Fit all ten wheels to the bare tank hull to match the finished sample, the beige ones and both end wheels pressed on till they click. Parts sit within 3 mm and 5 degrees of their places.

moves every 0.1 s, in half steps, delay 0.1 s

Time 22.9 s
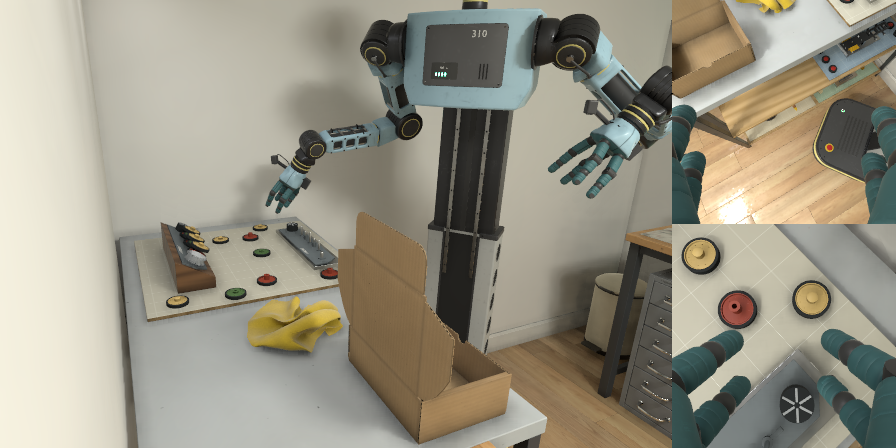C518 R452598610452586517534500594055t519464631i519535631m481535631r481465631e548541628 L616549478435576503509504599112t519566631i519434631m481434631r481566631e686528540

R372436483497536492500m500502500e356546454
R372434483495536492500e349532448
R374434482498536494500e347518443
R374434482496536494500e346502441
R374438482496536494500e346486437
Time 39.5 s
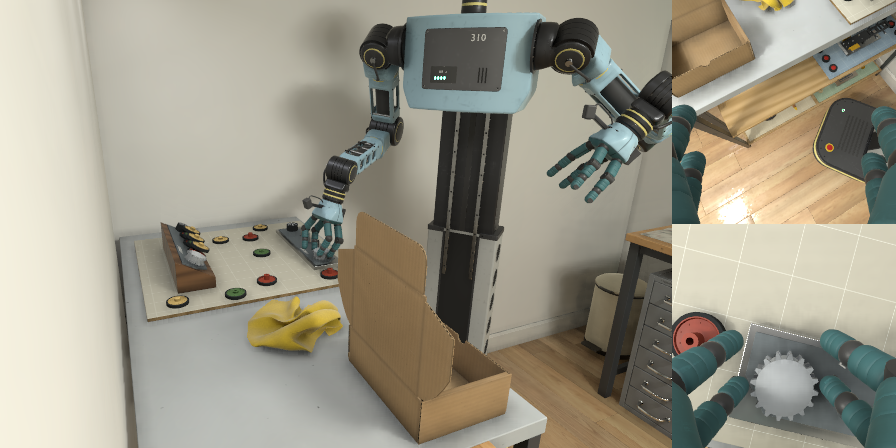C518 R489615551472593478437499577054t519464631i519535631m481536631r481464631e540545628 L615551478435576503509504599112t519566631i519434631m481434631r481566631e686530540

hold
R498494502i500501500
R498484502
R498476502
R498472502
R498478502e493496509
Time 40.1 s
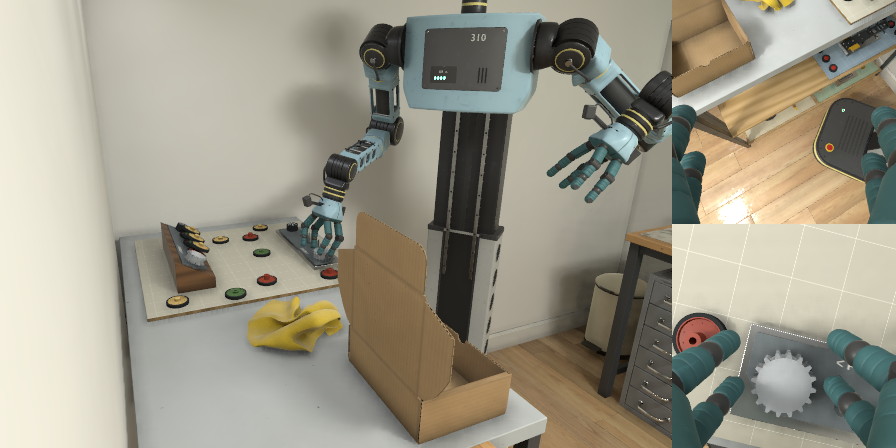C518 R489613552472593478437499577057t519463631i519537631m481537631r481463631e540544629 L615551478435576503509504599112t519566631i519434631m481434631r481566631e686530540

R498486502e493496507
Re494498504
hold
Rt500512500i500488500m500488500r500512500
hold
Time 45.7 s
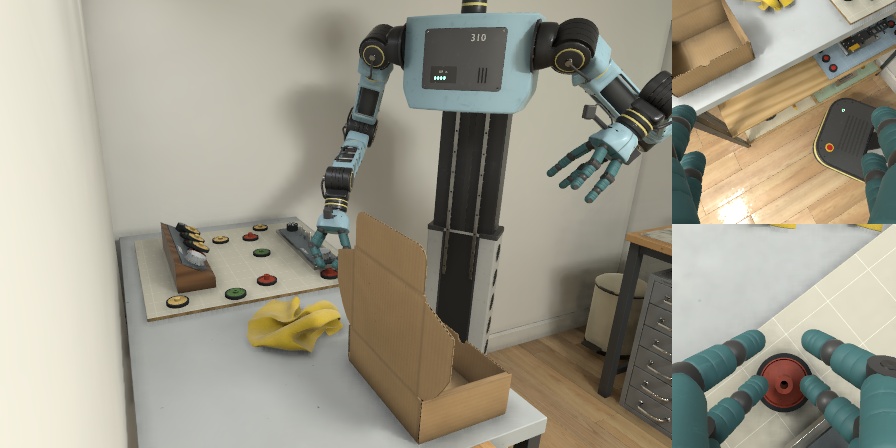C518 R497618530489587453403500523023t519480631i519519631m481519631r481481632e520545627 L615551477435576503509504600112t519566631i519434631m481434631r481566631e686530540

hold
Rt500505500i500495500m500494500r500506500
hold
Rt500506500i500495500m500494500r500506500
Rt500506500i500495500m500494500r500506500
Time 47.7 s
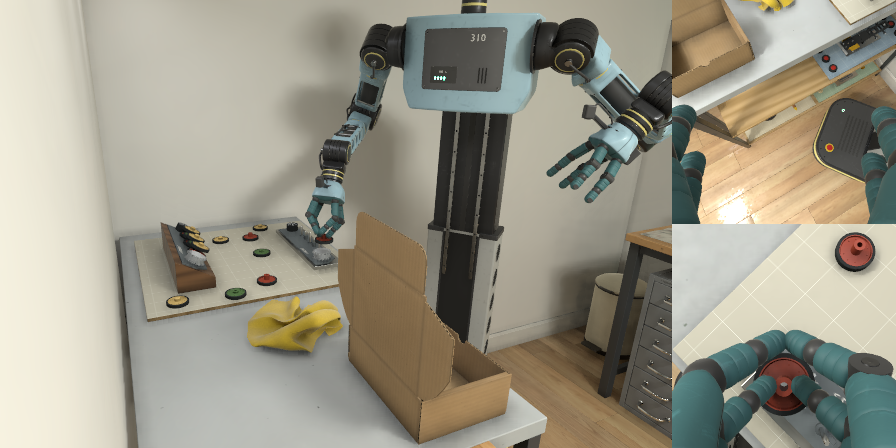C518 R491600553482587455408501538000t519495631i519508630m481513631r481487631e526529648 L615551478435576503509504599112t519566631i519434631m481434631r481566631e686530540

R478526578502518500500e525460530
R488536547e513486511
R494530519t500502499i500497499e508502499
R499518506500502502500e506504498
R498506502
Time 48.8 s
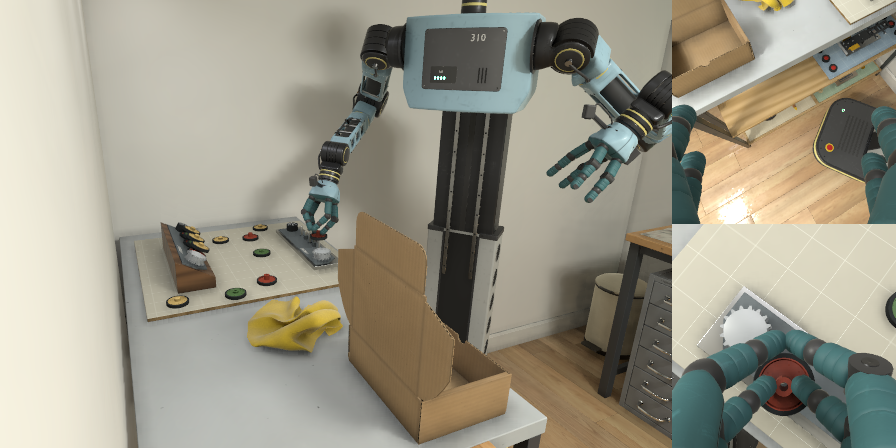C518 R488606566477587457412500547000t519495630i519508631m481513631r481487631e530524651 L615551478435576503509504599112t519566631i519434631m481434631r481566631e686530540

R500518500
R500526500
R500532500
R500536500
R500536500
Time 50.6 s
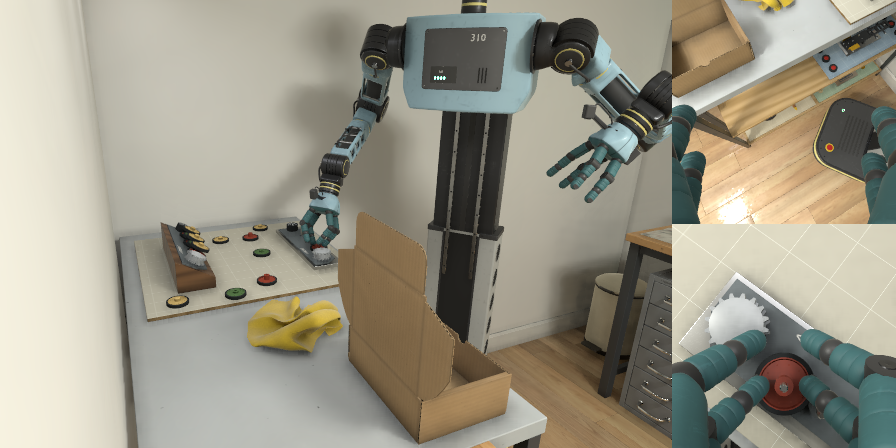C518 R488614566477587457412500547023t519480631i519519631m481519631r481480631e530528648 L615551478435576503509504599112t519566631i519434631m481434631r481566631e686530540

R498490500
R498476498
R487462483500498500500
R470458454500496500500
R449464424498494500500e439534467
R434474401496492500500e421548446
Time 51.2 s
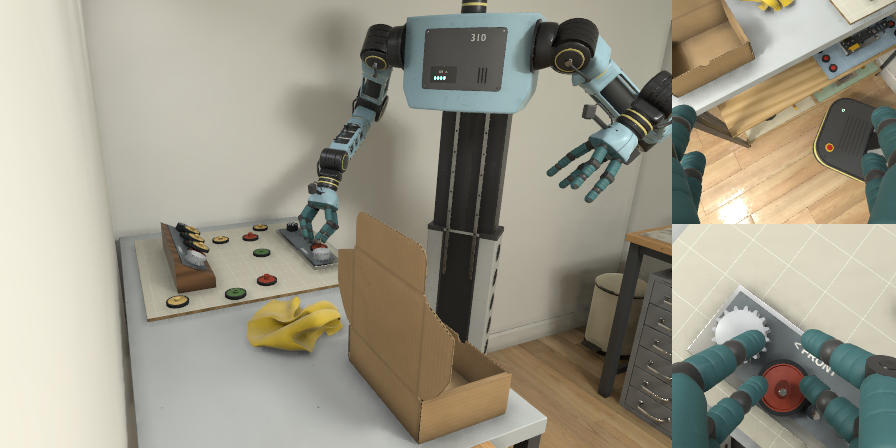C518 R485609562478587457411500546023t519480631i519519631m481519631r481480631e526529647 L616551478435576503509504599112t519566631i519434631m481434631r481566631e686530540

R424484388496492500500e412554429 L498500498
R422494382496490502500e413554417
R420500380496490502500
R420504382496490502500
R424508386496490502500
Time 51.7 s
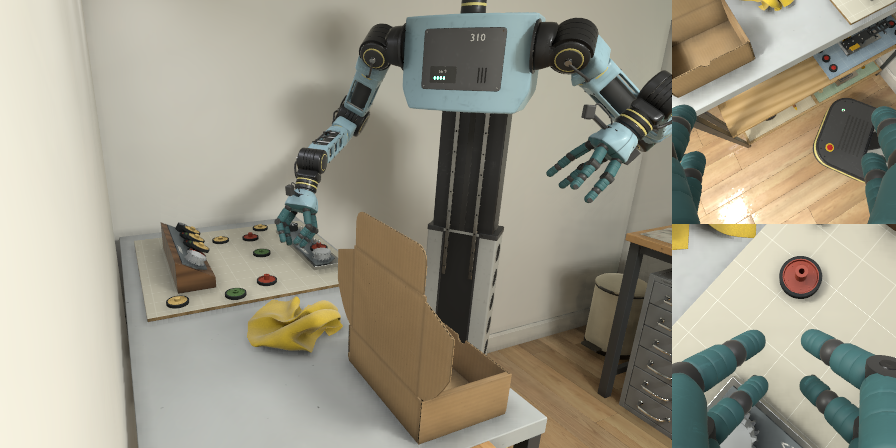C518 R470607539480586453408500540023t519480631i519519631m481519631r481480631e509540631 L615551477436576503509504600112t519566631i519434631m481434631r481566631e686530540

R429512394496490502500
R443520414
R461526443
R482524471498498500500
R495516490
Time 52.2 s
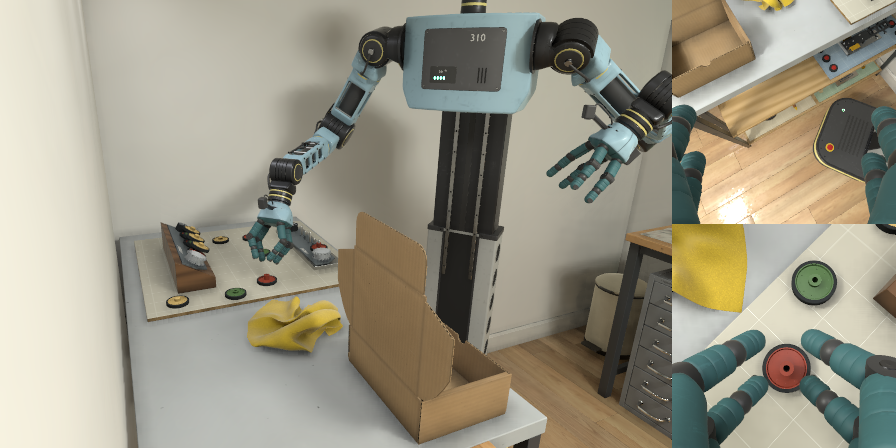C518 R458610521481585451407500536023t519480631i519519631m481519631r481480631e500545614 L615551477436576503509504600112t519566631i519434631m481434631r481566631e686530540

hold
hold
hold
hold
R500516502
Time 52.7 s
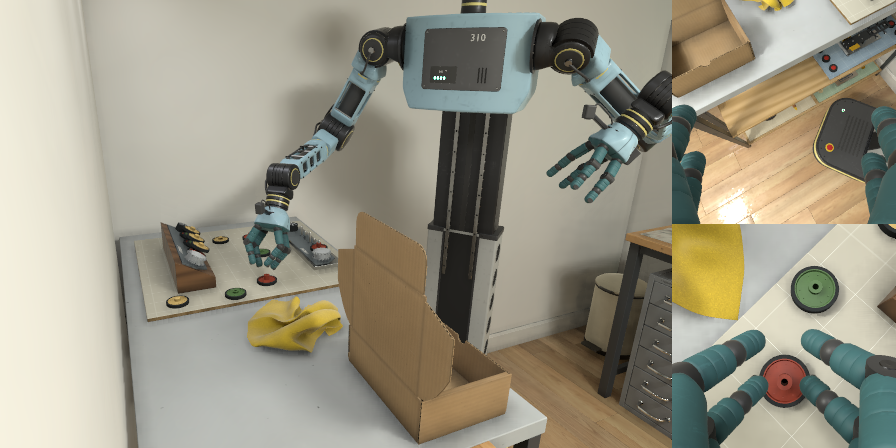C518 R458612520482585451406500535023t519480631i519519631m481519631r481480631e500545613 L615551477435576503509504600112t519566631i519434631m481434631r481566631e686530540

R498532502
R500540502
R500538502
R502524502
R500512502
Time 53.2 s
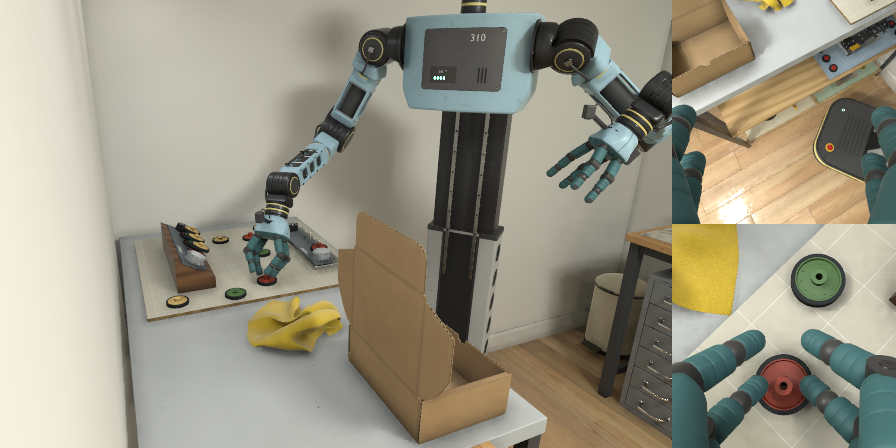C518 R457618520482585450406500535023t519480631i519519631m481519631r481480631e501546611 L615551477436576503509504600112t519566631i519434631m481434631r481566631e686530540

hold
Rt500505500i500494500m500495500r500506500
hold
Rt500505500i500494500m500495500r500506500
Rt500505500i500494500m500495500r500506500
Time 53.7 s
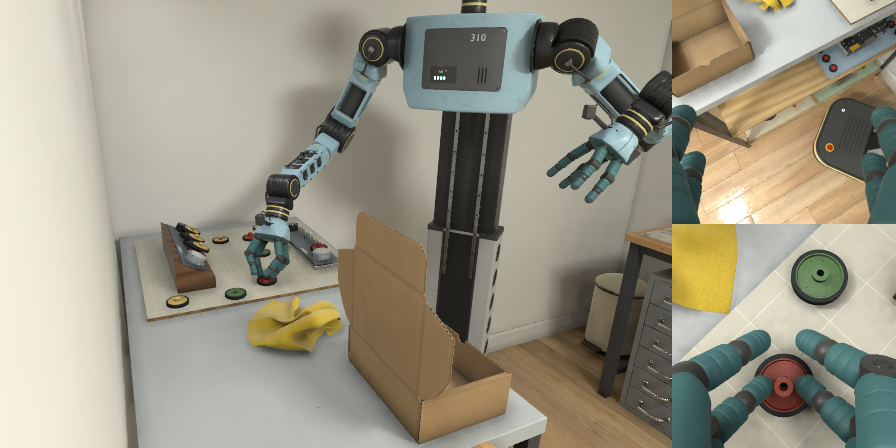C518 R457619520482585450406500535013t519485631i519514631m481515631r481485632e501546611 L615551477435576503509504600112t519566631i519434631m481434631r481566631e686530540

Rt500505500i500494500m500495500r500506500
Rt500505500i500494500m500497500r500501500
Rt500505500i500494500m500500499r500501499
Rt500505500i500495500m500500499
R500498502t500501500i500498499m500496499r500505499
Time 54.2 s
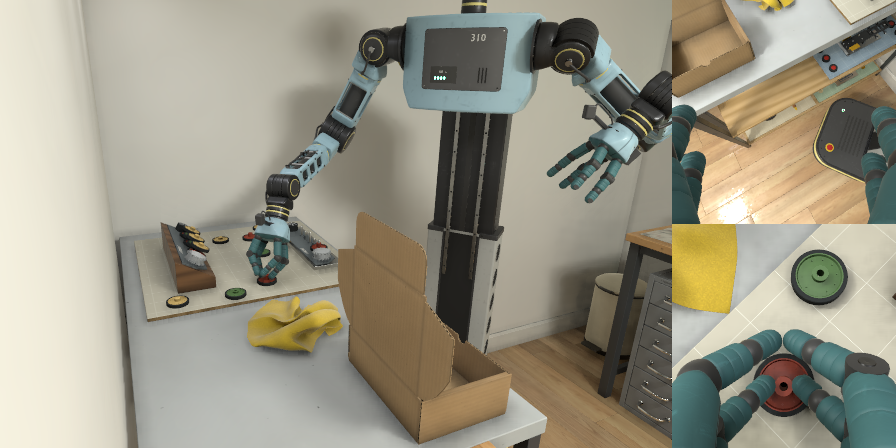C518 R457619520482585450406500535000t519492631i519506632m481514631r481486632e501546611 L615551477435576503509504600112t519566631i519434631m481434631r481566631e686530540

R500488504t500504497i500492496m500489496r500511496
R503476512t500504497r500511496
R513466537500498500500t500503498i500495497m500492497r500509497e496482550
R526462568500496500500t500502499i500497498m500493498r500507497
R540460599500494500500
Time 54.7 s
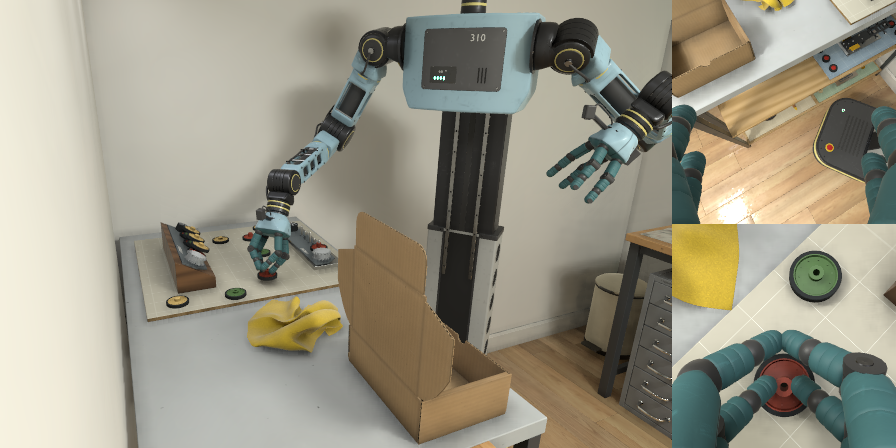C518 R459615524482585451406500535000t519493630i519505630m481513631r481487632e501544617 L615551477435576503509504600112t519566631i519434631m481434631r481566631e686530540

R548462618498492500500
R551464628500490500500r500507498
R553468630500490500500
R553470632500490498500
R553472632500492498500
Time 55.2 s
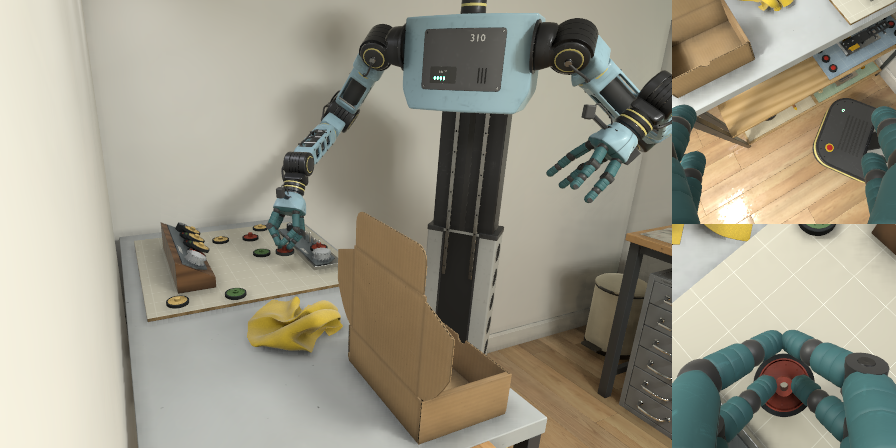C518 R469607549484585449404500529000t519493630i519506630m481513632r481487632e506530641 L615551478435576503509504599112t519566631i519434631m481434631r481566631e686530540

R553474632500492498500
R551476632500492500500e561404579
R547482625500492500500e617446556
R542490613500494500500e661490529
R531504582500496500500e643516504
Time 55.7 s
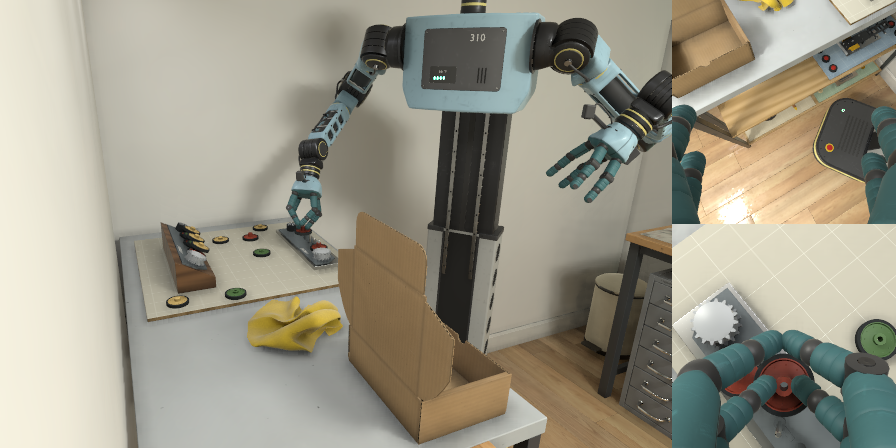C518 R479603574488585448403501524000t519493630i519506630m481513632r481487632e523516656 L615551478436576503509504599112t519566631i519434631m481434631r481566631e686530540

R522516550e596522492
R512518523t500501499e545516490
hold
hold
hold
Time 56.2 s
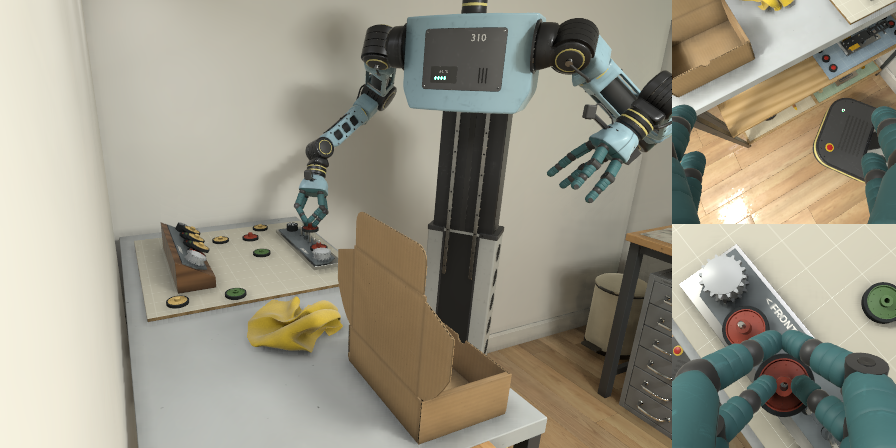C518 R482605581488585448403501523000t519492630i519505630m481513632r481487632e535518655 L615551478435576503509504599112t519566631i519434631m481434631r481566631e686530540

Rt500502500
hold
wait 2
R500500498
R500500498500498500500
hold
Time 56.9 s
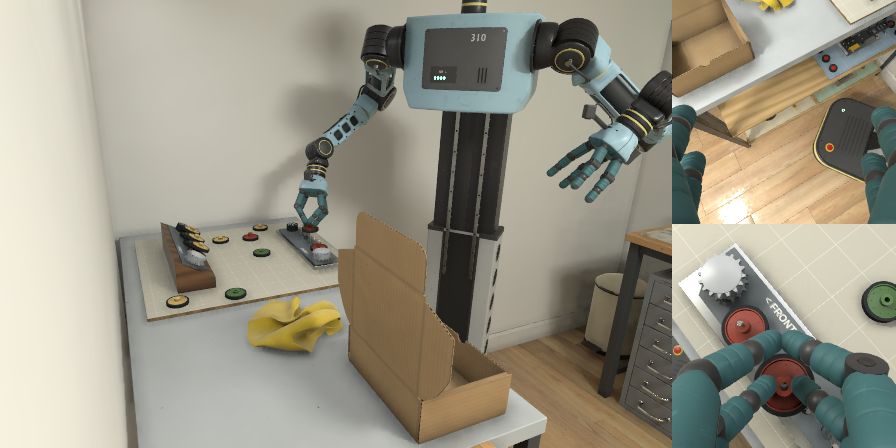C518 R482605581488585448403501523000t519492631i519505630m481513632r481487632e535518654 L615551478435576503509504599112t519566631i519434631m481434631r481566631e686530540

hold
hold
R498502500e508506495
R498504500e513512493
R498512500e517518489
R500518500e517522485
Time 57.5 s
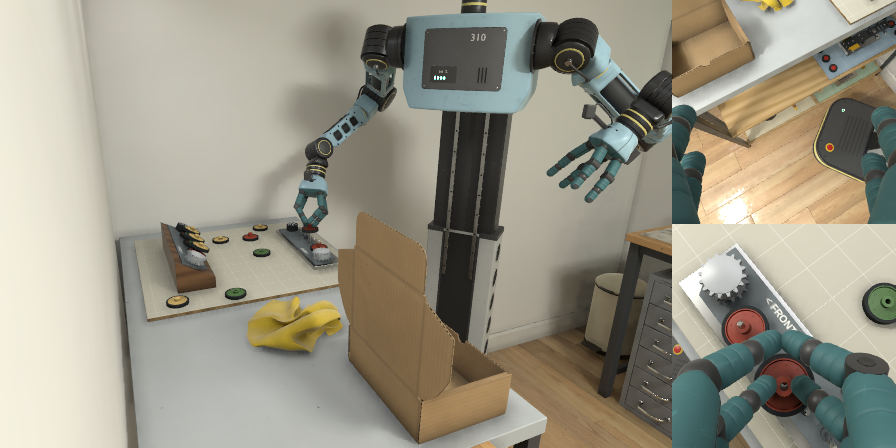C518 R482606581489585448402501522000t519492631i519505630m481513632r481487632e536520654 L615551478435576503509504599112t519566631i519434631m481434631r481566631e686530540

R500526500e517526483
R500532500e516528479
R500536500e518532476
R500538500e512530477
R500528500
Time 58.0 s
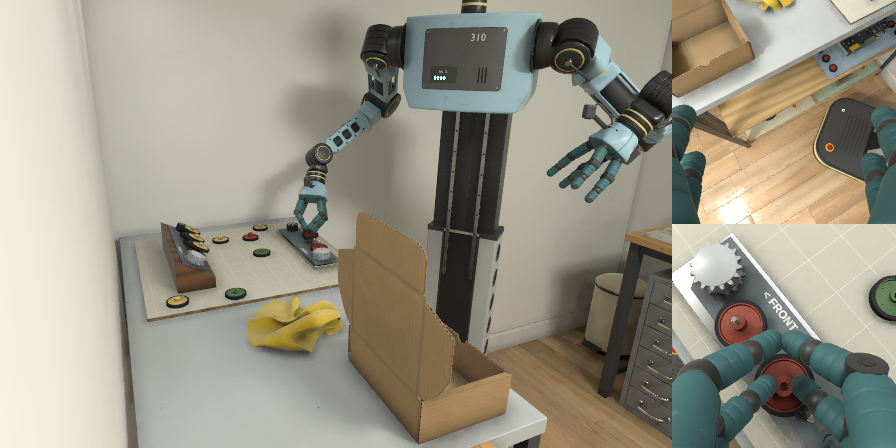C518 R482611581489585448402501522000t519492631i519505630m481513632r481487632e539526649 L615551478435576503509504599112t519566631i519434631m481434631r481566631e686530540

hold
hold
hold
hold
Rt500501499i500498499m500494497r500506497
Rt500496500i500505500m500499498r500501498
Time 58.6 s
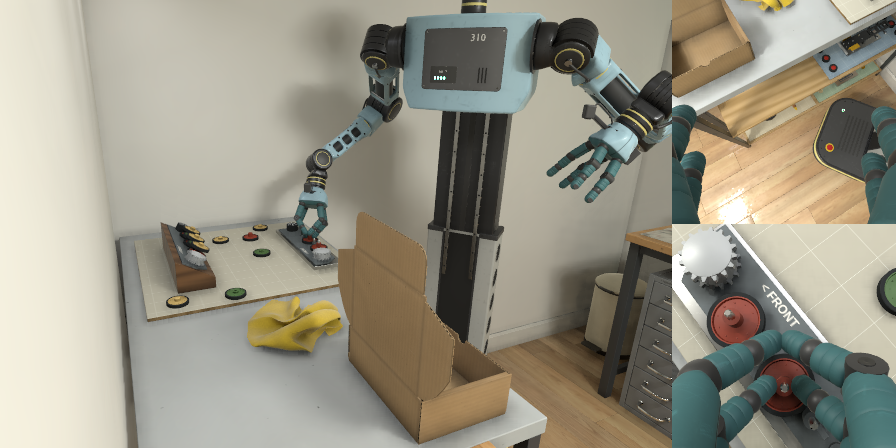C518 R482614581489585448402501522000t519492631i519505630m481513632r481487632e539527648 L615551478435576503509504599112t519566631i519434631m481434631r481566631e686530540

Rt500490500i500512500m500505499r500495499
Rt500489501i500513501m500506500r500494500
Rm500506500r500494500
hold
Rm500501500
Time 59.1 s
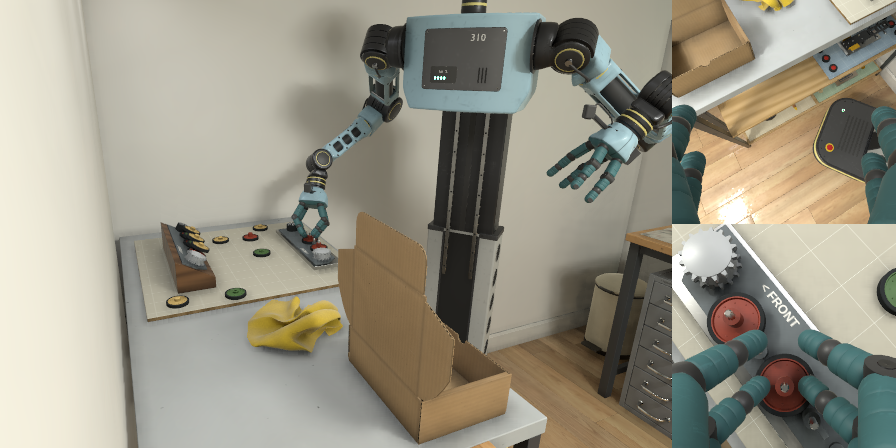C518 R482614581489585448403501522022t519481631i519519631m481520631r481480631e539527648 L615551478435576503509504599112t519566631i519434631m481434631r481566631e686530540

hold
R498492500
R498478500
R500454498e530494497
R500426498r500501500e551496492
R500404498e567500482
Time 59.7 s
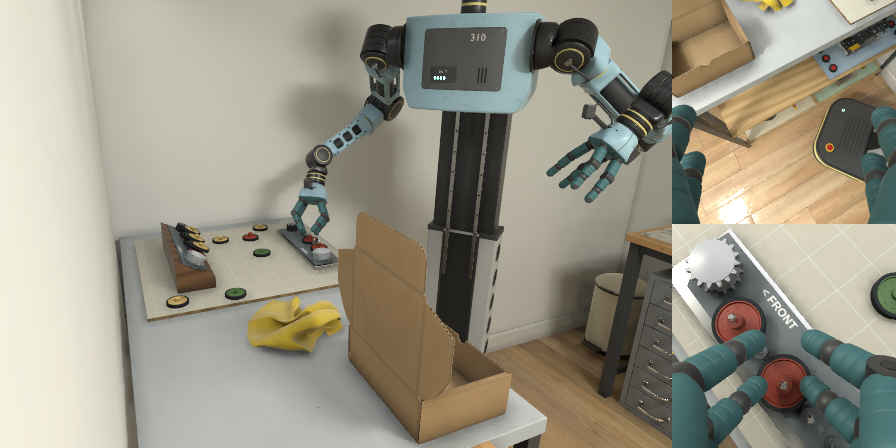C518 R482608581489585448403501522022t519480631i519519631m481519631r481480631e543526648 L615551478436576503509504599112t519566631i519434631m481434631r481566631e686530540

R500394500e566500478
R500402500e558504475
R500422500e548510472
R498448500e532514475
R498472500
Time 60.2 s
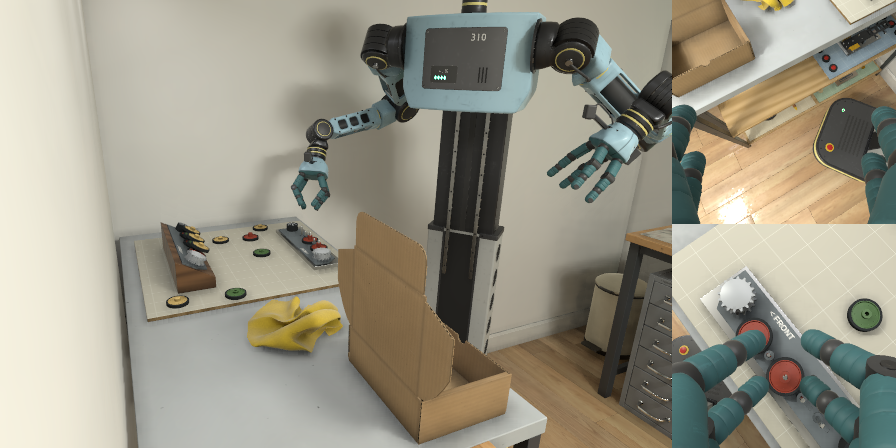C518 R482590581488585448403500522022t519480631i519519631m481519631r481481631e554527644 L616551478435576503509504599112t519566631i519434631m481434631r481566631e686530540

hold
R500498500500500500500
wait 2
R496500500
R477500508502506500500
R424498524506520501500
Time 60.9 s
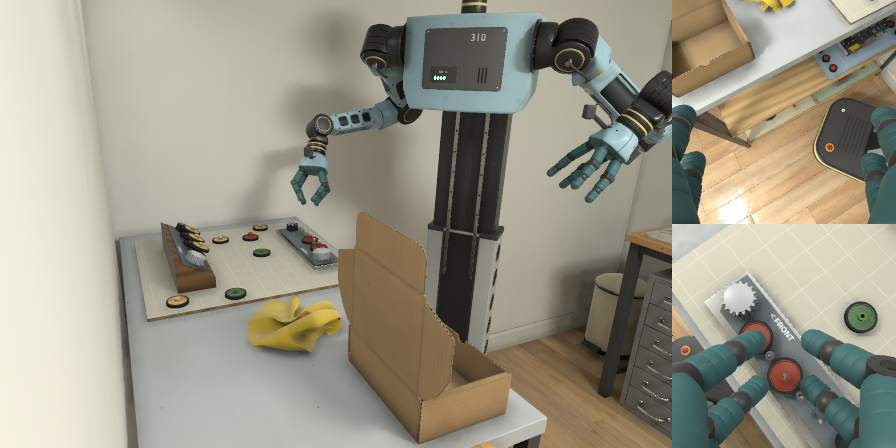C518 R482589581488585448403500522022t519480631i519519631m481519631r481481631e555528643 L615551478435576503509504599112t519566631i519434631m481434631r481566631e686530540

R348486551508540503500e420552483
R275458575506562505500e383570468
R239424592499582508500e360572456
R249400595491588507500e361558451
R304402581485576507500e386538455
